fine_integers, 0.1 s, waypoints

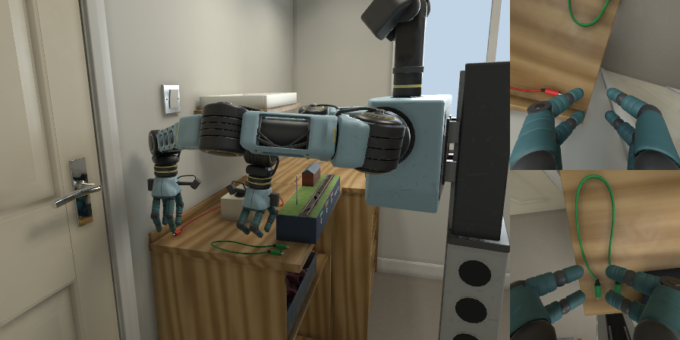R 377 142 46, 8 0 -100, 6 -100 0, 24, tips 19 -20 109, 19 20 109, -19 21 109, -19 -20 109. L 607 216 69, 2 1 -100, -41 91 0, 30, tips 19 23 131, 19 -23 131, -19 -23 131, -19 23 131. Base. Camera -72 926 418, 49 -85 -21, -87 -49 -3
37739,14187,4610,-31363,-892,-1310,2367,1856,-2019,10938,1857,1968,10881,-1857,2056,10884,-1857,-2036,10916,60678,21646,6851,-6546,30463,153,3045,1909,2347,13081,1857,-2318,13084,-1857,-2298,13107,-1857,2291,13095,0,0,0

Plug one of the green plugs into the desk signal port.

37011,13970,3775,-31271,-1947,-1341,2400,1856,-2028,10945,1857,1959,10890,-1857,2074,10897,-1857,-2099,10929,60677,21687,6845,-6379,30533,163,3064,1867,2298,13094,1857,-2327,13078,-1857,-2332,13115,-1857,2326,13103,7,-36,-3
